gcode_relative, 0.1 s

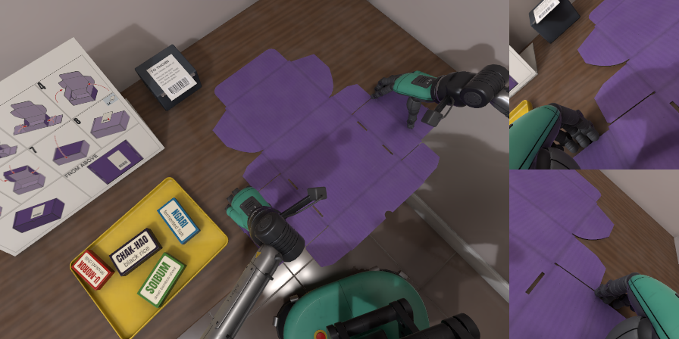R 634 -189 776, -3 -1 -100, 94 35 -3, 96, tips 15 -12 123, 21 106 124, 4 106 125, -13 107 122, -28 104 102. L 496 225 778, -10 -4 -99, -93 -35 11, 59, tips 15 -10 124, 21 -83 125, 4 -84 125, -12 -85 122, -27 -87 109. Base. Camera 383 244 1449, 30 -7 -95, -32 -95 -3

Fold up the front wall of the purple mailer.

T1 G91 G1 X-1.0 Y0.0 Z0.0
T1 M100 (middle) 0.6 0.9 0.6
T2 G91 G1 X-1.4 Y0.8 Z0.0 A0.0 B0.0 C0.0 S58.8
